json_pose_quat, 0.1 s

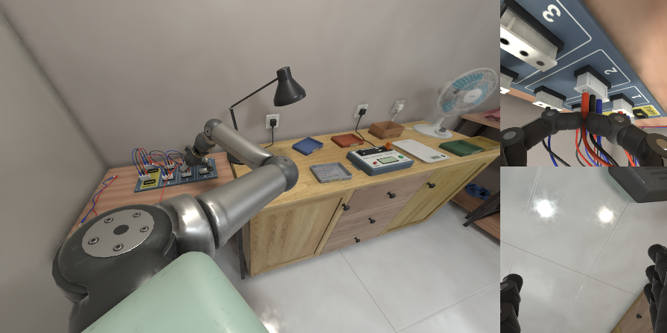R 322 -413 -6, 0 0 -100, 0 100 0, 126, tips 0 -75 145, 23 74 147, 0 74 147, -23 74 147. L 344 714 57, -18 61 -77, -95 -30 -1, 0, tips 0 10 128, 23 -93 137, 0 -8 130, -23 -94 136. Base. Head 45 38. Camera 113 57 552, 56 56 -62, 71 -71 0
{"right": {"position": [0.322, -0.413, -0.006], "rotation": [0.001, 0.000, -1.000, -0.002], "gripper": 0.126, "thumb": [0.000, -0.075, 0.145], "index": [0.023, 0.074, 0.147], "middle": [0.000, 0.074, 0.147], "ring": [-0.023, 0.074, 0.147]}, "left": {"position": [0.344, 0.714, 0.057], "rotation": [0.206, -0.761, 0.552, 0.270], "gripper": 0.000, "thumb": [0.000, 0.010, 0.128], "index": [0.023, -0.093, 0.137], "middle": [0.000, -0.008, 0.130], "ring": [-0.023, -0.094, 0.136]}, "base": [0.000, 0.000, 0.000], "head": [0.786, 0.664]}

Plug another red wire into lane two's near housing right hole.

{"right": {"position": [0.322, -0.412, -0.006], "rotation": [0.001, 0.000, -1.000, 0.000]}, "left": {"position": [0.343, 0.716, 0.045], "rotation": [0.201, -0.762, 0.554, 0.269], "thumb": [0.000, 0.003, 0.125], "index": [0.023, -0.091, 0.138], "middle": [0.000, 0.005, 0.123], "ring": [-0.023, -0.090, 0.139]}}
